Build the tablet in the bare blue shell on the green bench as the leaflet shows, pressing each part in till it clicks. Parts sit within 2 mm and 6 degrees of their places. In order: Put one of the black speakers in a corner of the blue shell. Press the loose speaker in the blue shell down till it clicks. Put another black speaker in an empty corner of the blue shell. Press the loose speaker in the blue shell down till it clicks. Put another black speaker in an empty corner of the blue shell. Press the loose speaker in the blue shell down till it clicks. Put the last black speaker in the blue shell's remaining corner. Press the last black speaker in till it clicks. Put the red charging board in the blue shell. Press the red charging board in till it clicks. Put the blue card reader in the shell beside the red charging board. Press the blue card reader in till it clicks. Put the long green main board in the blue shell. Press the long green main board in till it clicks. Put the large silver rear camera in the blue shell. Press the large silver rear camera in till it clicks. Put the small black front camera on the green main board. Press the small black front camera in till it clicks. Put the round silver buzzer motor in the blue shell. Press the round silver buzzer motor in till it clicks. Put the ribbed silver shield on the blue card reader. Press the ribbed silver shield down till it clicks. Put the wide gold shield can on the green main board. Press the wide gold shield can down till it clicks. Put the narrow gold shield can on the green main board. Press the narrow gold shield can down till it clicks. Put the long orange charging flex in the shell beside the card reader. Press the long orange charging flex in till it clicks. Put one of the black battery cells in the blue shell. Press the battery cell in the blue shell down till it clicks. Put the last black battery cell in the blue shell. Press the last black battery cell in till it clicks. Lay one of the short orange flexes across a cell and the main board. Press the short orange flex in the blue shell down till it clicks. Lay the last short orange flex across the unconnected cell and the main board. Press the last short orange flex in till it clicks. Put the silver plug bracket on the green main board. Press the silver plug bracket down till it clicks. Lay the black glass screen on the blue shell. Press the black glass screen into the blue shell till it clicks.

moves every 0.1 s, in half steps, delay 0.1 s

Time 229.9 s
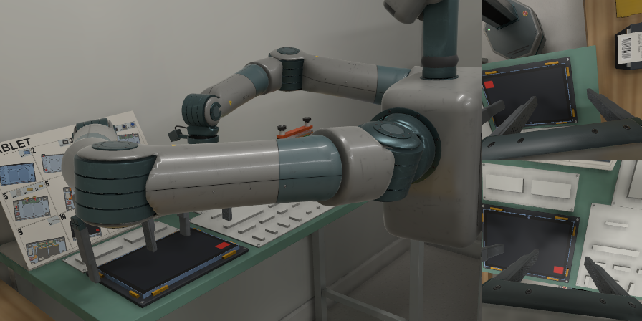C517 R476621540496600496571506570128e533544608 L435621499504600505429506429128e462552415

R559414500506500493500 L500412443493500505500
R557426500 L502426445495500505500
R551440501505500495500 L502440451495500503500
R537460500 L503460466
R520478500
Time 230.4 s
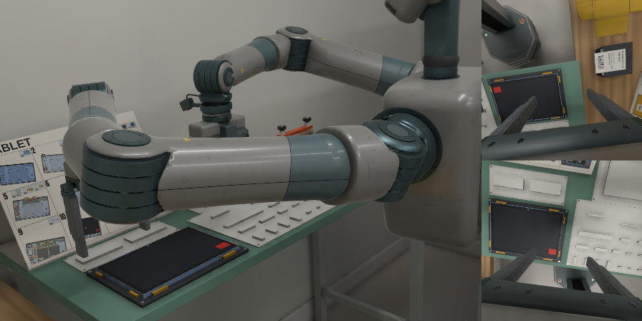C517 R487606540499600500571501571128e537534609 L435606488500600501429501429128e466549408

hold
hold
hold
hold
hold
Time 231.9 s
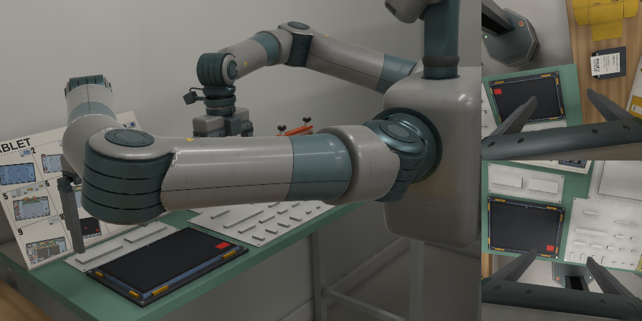C517 R488604540500600500571500571128e537533609 L435604486500600500429501429128e466549408

done
